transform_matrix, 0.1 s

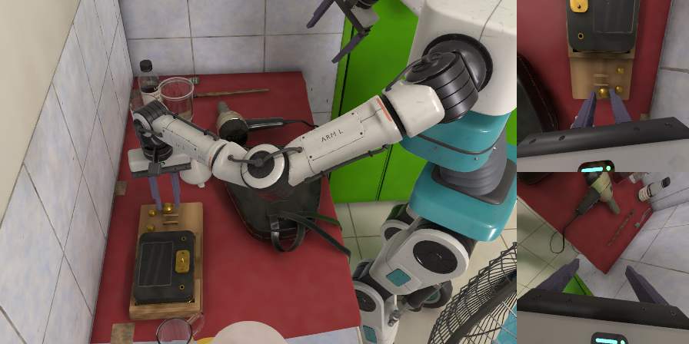R 458 -191 224, 50 4 -86, 84 -26 48, 112. L 548 399 53, -1 0 -100, 68 73 -1, 32. Base. Camera -67 960 982, 38 -59 -72, -84 -55 1
right matrix: 0.201 0.842 0.501 0.458 0.966 -0.256 0.042 -0.191 0.164 0.475 -0.864 0.224; gripper: 0.112
left matrix: -0.732 0.681 -0.006 0.548 0.681 0.732 -0.003 0.399 0.002 -0.006 -1.000 0.053; gripper: 0.032
base: 0.000 0.000 0.000

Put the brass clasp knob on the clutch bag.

right matrix: 0.201 0.842 0.501 0.458 0.966 -0.256 0.043 -0.191 0.164 0.476 -0.864 0.224
left matrix: -0.732 0.681 -0.002 0.548 0.681 0.732 -0.001 0.401 0.001 -0.002 -1.000 0.043
